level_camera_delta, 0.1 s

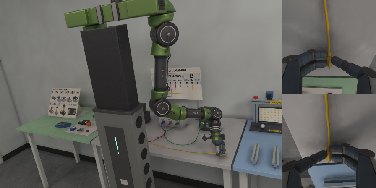R 355 812 1220, 19 98 -6, 44 -3 90, 5, tips 0 -12 129, 12 10 130, -12 10 131. L -367 813 1678, -14 98 15, -62 3 -78, 6, tips 0 12 129, 12 -12 130, -12 -10 131. Base. Camera 1576, -4 29 95, 99 15 0

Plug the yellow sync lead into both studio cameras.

R508466520500498500495t500504499i500496498m500495498 L511467514500501500494t500497498i500502499m500503498 B500500500
